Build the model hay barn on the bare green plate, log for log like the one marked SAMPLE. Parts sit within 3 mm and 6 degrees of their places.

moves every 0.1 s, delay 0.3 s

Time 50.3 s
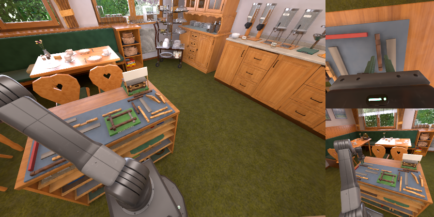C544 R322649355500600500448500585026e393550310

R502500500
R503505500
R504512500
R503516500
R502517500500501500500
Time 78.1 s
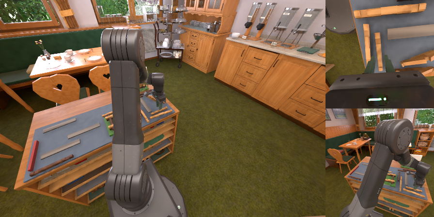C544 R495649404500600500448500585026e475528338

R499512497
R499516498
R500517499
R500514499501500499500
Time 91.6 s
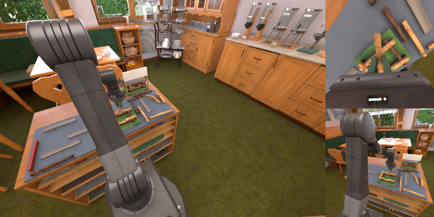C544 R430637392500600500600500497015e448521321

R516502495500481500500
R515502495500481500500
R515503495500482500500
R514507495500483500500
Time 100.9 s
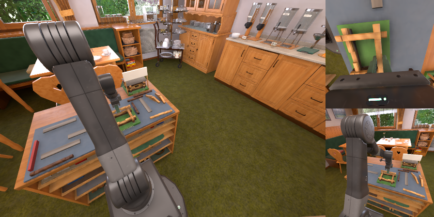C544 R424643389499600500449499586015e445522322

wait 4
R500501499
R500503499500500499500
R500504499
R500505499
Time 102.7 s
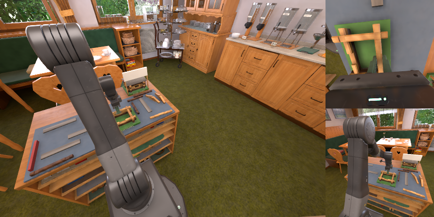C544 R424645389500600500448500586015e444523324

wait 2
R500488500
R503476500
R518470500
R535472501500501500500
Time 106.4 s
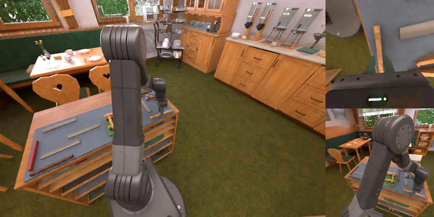C544 R499655394500600499458501591026e477527337

hold
hold
R499499499500500500483
hold
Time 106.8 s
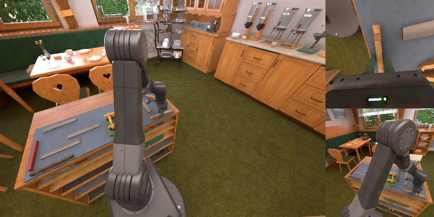C544 R499658394500600500458500591026e477528339

hold
hold
hold
hold
hold
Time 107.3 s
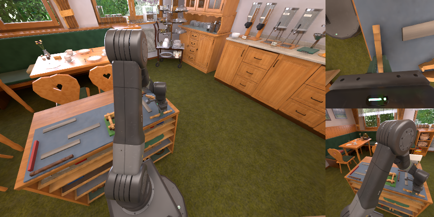C544 R499658394500600500458500591015e477528339

hold
R499489498
R496477497
R485467493500499500500
R473465489500498500500
R462469484500498500500
R457476482500498500500
R454482481500498500500
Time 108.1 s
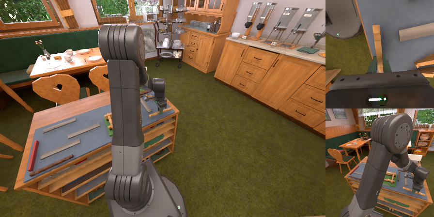C544 R494648392500600500457500590015e473522329

R453486481500498501500
R452487481499498501500
R452488480499497501500
R452488481500497501500
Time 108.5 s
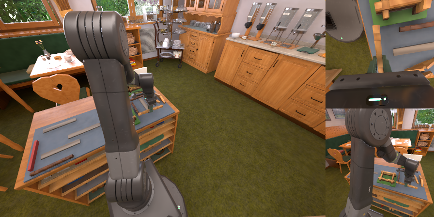C544 R476639385501600501455500589015e466516316

R452490480500498500500
R451494481500498500500
R453501481500498501500
R462513485500498501500
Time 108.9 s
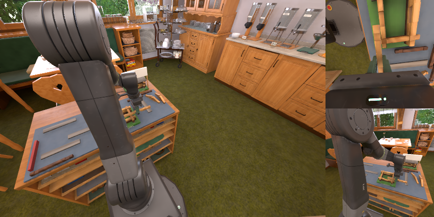C544 R456633378500600500451500587015e461514307

R472522489
R485523494
R495517498
R500509500
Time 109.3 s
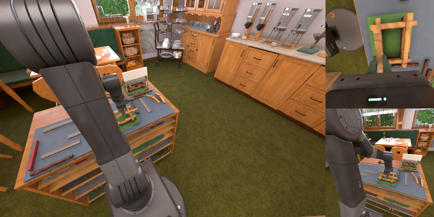C544 R438636371500600500449500586015e455514306

hold
hold
hold
hold
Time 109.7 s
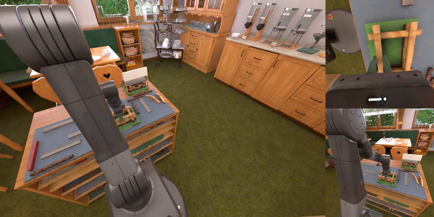C544 R435643370500600500449500586015e452515309

hold
R501500500
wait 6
R501501499500499500500
R501502499
R500504500
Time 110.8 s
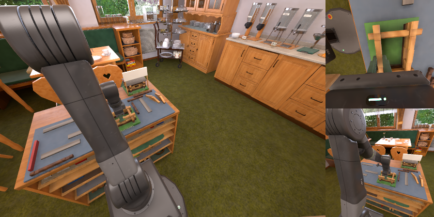C544 R435643370500600500449500586015e452515309

R500505500
R500505499
R501503499
R500502499
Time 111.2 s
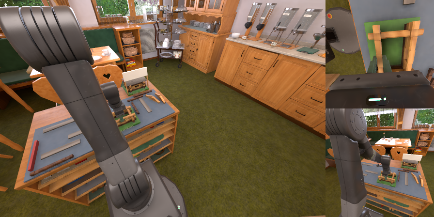C544 R435644370500600500448500585015e452516311

hold
hold
R500501499499500500511
hold
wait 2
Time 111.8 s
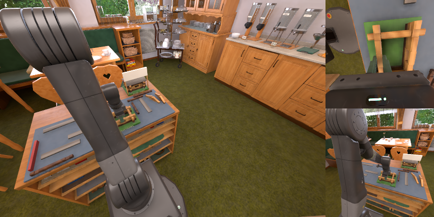C544 R435645370500600500448500585015e451516311

hold
R501499500
hold
hold
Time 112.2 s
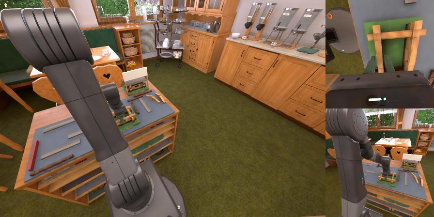C544 R435646370500600499448500585026e451516312

hold
R500489499
R500478502
R501471515
R502472530
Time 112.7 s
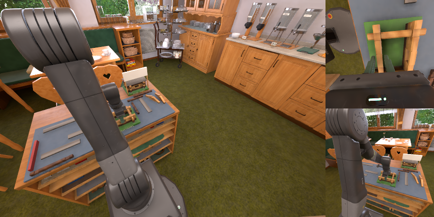C544 R436645370500600499448501585026e452516311

R502482542
R502493548
R502501551
R503504551501500500500
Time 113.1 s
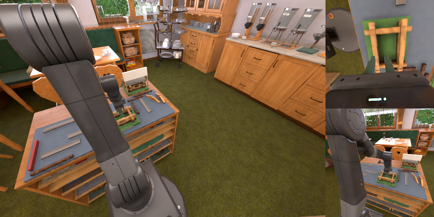C544 R436634379500600499448500585026e454516312

R503506550
R503505550
R503505550
R503506550
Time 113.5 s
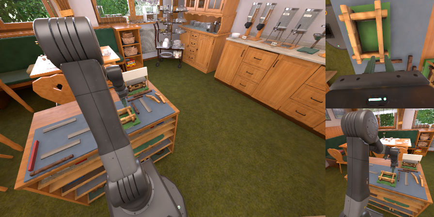C544 R437634400500600499448500585026e451524328

R503509550
R503512548
R502518539
R501522529
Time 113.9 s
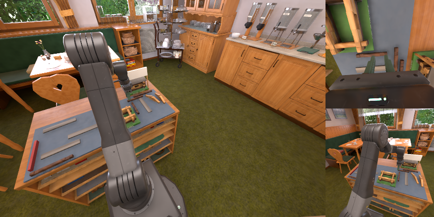C544 R438637422500600499448500585026e449535344

R501521516
R500515506
R500507500
hold
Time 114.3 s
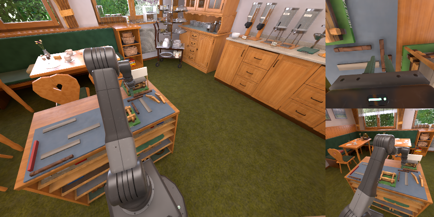C544 R439646438500600499448501585026e447546356

hold
hold
hold
hold
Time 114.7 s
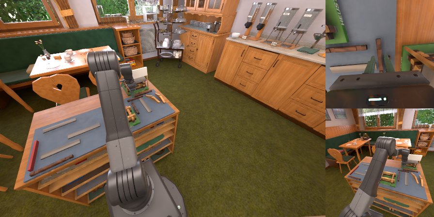C544 R439649439500600500448500585026e447547356

R499499498
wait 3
R501506499
R502513499
R501517499
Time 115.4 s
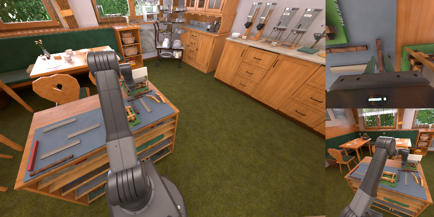C544 R439649438500600500448500585026e447547356

R500517499
R500513499
R500509499
R500504499
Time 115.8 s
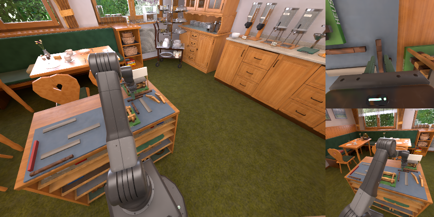C544 R440656438500600500448500585026e447550359

hold
hold
R500499499500500500483
hold
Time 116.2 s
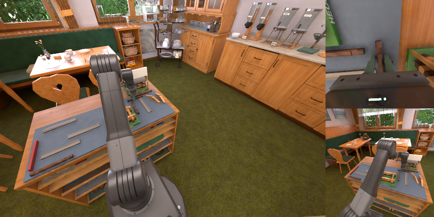C544 R440658438500600500448500585026e446551359

hold
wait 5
R500487499
R499476497500501500500
R496468489501506500500
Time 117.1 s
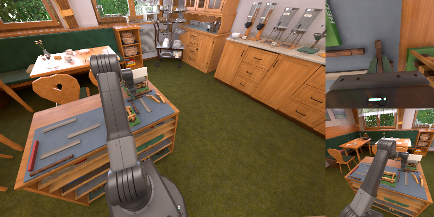C544 R440658438500600500448500585015e446551359

R492468480500511500500
R491473476500515500500
R491482476500518500500
R491487475500519500500
